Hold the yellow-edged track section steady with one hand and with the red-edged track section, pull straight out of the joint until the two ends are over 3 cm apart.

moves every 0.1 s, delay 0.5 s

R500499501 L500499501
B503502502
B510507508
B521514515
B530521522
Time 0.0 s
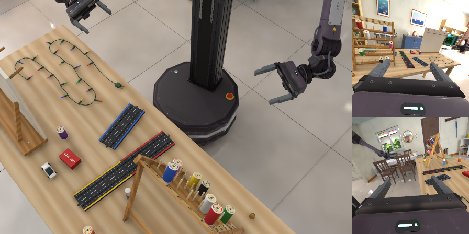C556 R424737517573507432432516428110e405663607 L569733433405507469469491595110e629664512

B538527527
B544532531
B548535534
B548535536
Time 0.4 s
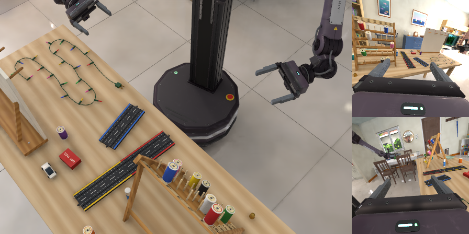C556 R424737513574507433433516427110e405663604 L571733432406507468467492594110e630664510

B548535536
R501499504 B545533533
B540529529
B533523525
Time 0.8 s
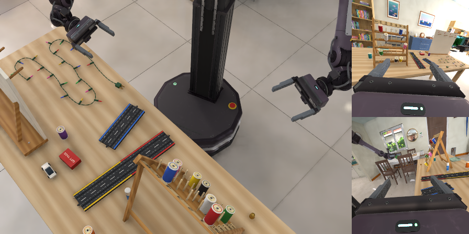C556 R433737477581507441441516421110e405663564 L588733410409507459458491590110e638664495

B525517519
B515511511
hold
hold
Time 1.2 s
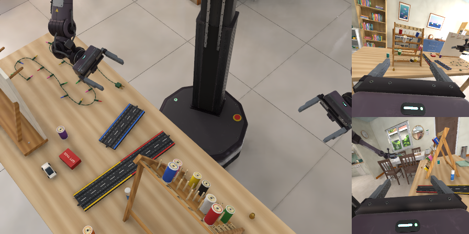C556 R445737446586507449449516416110e408663535 L605734394413507450450491586110e646664486

hold
hold
hold
hold
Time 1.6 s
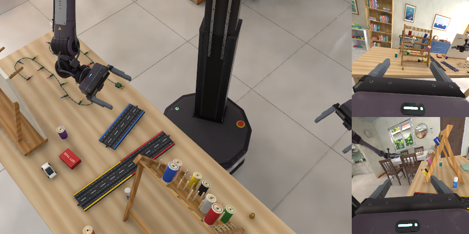C556 R453737431588507453453516413110e411663515 L615734387416507446446491584110e653663479

hold
hold
hold
hold
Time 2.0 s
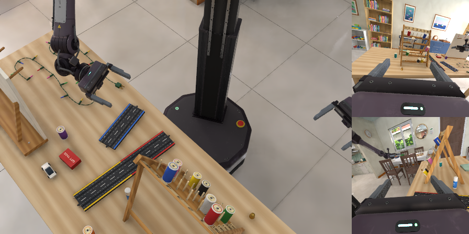C556 R452737433588507453453516413110e411663515 L614733389416507446446492584110e652664479

R498500496501503500500 L491499503500500499500
R496500489503507501500 L481500504501500498500
R494500483504511502500 L472501506502499497500
R492500480504514502500 L466501509502499496500
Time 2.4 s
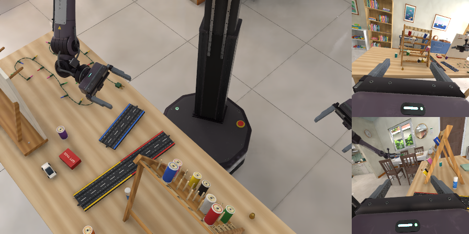C556 R452737431588507453453516413110e411663514 L615733387416507446446491584110e652664479

R490500477505516502500 L460500510502499495500
R489499475506517502500 L457501510503499495500
R489500475506518502500 L456502510503499495500
R489500475506518502500 L457501510503499495500
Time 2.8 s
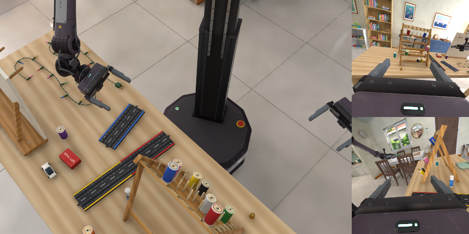C556 R451738428584510447446518418110e412664516 L609734388416509446445492583110e653663480

R489500475506518503500 L457501511503499495500e499502501
R489500475506518503500 L457501511503500495500e497506501
R489501476507518502500 L457501511503500495500
R489500477506518502500 L457501510503499494500
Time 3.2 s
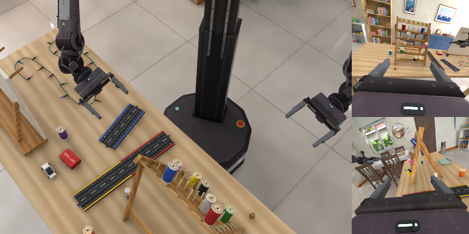C556 R447738417569517429428522435110e412665520 L591734392418518445443492582110e655659481

R489500477506517503500 L457501510502499495500
R488500477506517503500 L457501510502499495500
R489500477506518502500 L457501510503499495500
R489501478507518502500 L457501510503499495500
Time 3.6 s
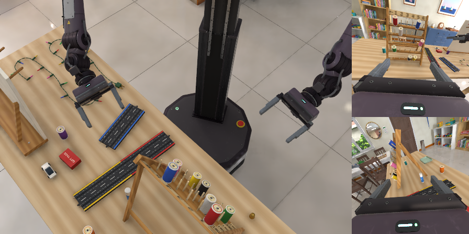C556 R441738404543528414411525463110e414666522 L569735397421527445442493581110e654661481

R489500477507517503500 L458502511503500495500
R489500478506517503500 L458501511503500495500
R489500479506518502500 L458501510503499495500
R489500479506518502500 L457501511503499495500e470531504
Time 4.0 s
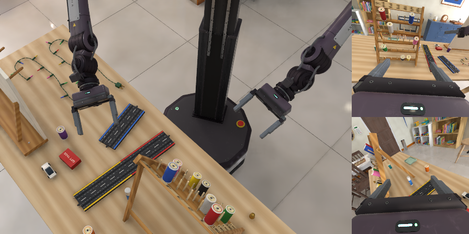C556 R437739395522536409404524486110e415668520 L552736400424535445440495580110e651667481

R489499479506518503500 L457502511503499495500
R488500479507518503500 L457502510503499495500
R489500479507517503500 L458501510502499495500e466523492
R490500480506517503500 L458501510502499495500e469518480
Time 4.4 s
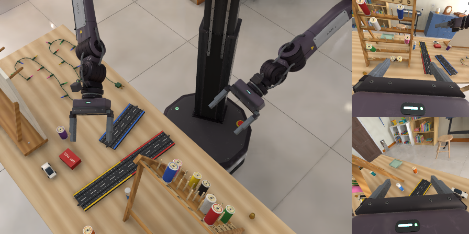C556 R432739384496546411403520515110e418674515 L532737404428543446439496579110e643678481

R490499481506518502500 L458502510503499495500e470515470
R491499481506518502500 L458502510503499495500e468513466
R492500482506516502500 L462502510503499495500e468509468
R493499485505514502500 L467501509502500496500e470506471
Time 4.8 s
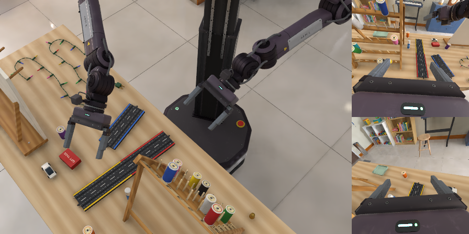C556 R426739374471553421410514542110e425682504 L513738408432551447437497578110e628691482

R495498489504511502500 L474500508502500497500e475503476
R497498493503508502500 L482500506e481501481
R499498498501504501500 L492500504501500499500e490500489
L498499503500500499500
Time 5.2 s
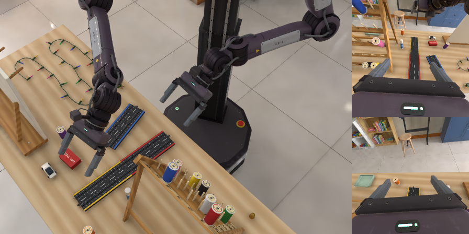C556 R422740365450559437424506565110e434686489 L493739412437558448436499577110e615698471

hold
R500498501
L501500500
R501499500
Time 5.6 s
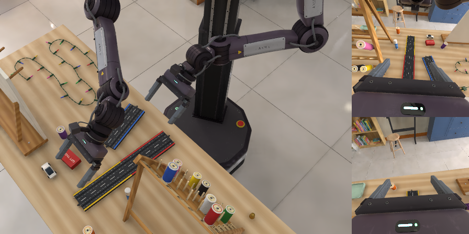C556 R419740360440561448435500576110e442684476 L483740414440562449435500576110e604699460

R502499500 L502500500
R502498501
hold
hold
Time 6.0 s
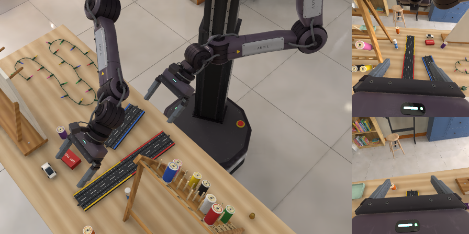C556 R419740360440561448435500576110e442684475 L483740414441562449435501576110e603699460

hold
R501499501 L501500501
R501502501 L501503501
R501508501e503509497 L501508501e500509500
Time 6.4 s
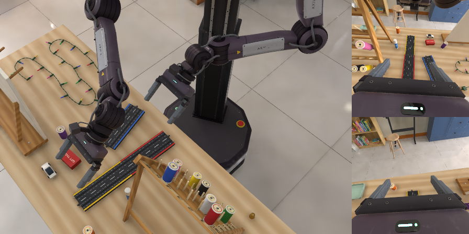C556 R419740360440561448435500576110e442684475 L483740414441562449435500576110e603699460

R501514501e502517498 L501514501e500517500
R501519501e502520497 L501520501e500521500
R501523500e503520496 L501524500e499520500
R501524501e503520497 L501524501e499521500
R501521501e502520497 L500521501e499520499
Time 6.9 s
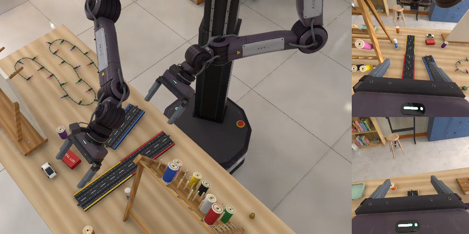C556 R419741360440561448435500576110e442684475 L483741414441562449435501576110e603699460

R501519501e502520498 L500520501e499520499
R501519501e502520498 L501519501e499520500
R501517501e501520498 L501518501e500520500
R501517501e501520498 L501518501e500520499
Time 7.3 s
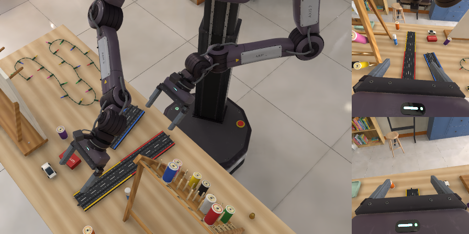C556 R419751360440561449435500576110e443692475 L483751414441562449435501576110e603708460

R501518501e501520498 L501519501e500520499
R501519501e502520498 L501520501e499520500
R501518501e502520498 L501519501e499520500
R501519501e502520498 L501519501e499520500
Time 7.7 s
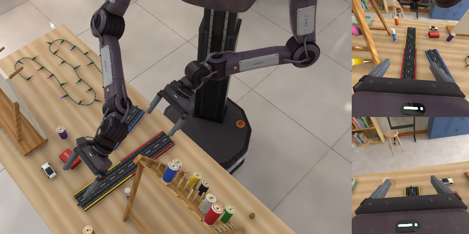C556 R419761360440561448435500576110e443704475 L483761414441562449435500576110e603719460

R500519501e502519498 L501519501e499520500
R501518501e501519498 L501518500e499520499
R501515501e500519498 L500515500e499520499
R500510501e499517499 L500511501e500518499
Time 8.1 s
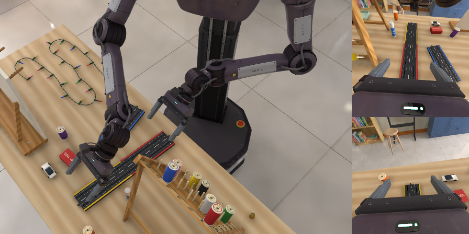C556 R420770360440561448435500576110e443713475 L483771414441562449435500576110e603728460

R500504501
hold
hold
hold
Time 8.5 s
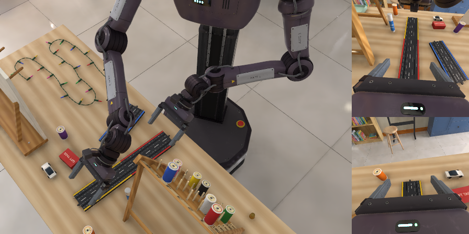C556 R420778360440561448435500576110e442722475 L483779414441562449435500576110e603737460

hold
R501509500500500500490 L501510500500500500490e500499494
R501519500500500500480 L501520500500500500480e499498489
R501523500 L501523500e497499493
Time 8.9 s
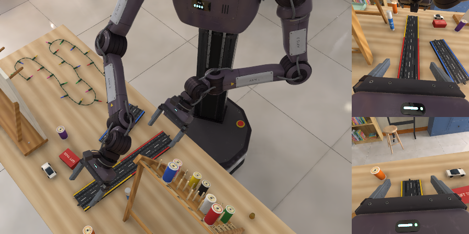C556 R419779360440561448435500576110e442724475 L483780414441562449435500576110e603739460

R501522501 L501522501
R502517502 L500517501
R501511502 L501512501
L501506501
R500501501
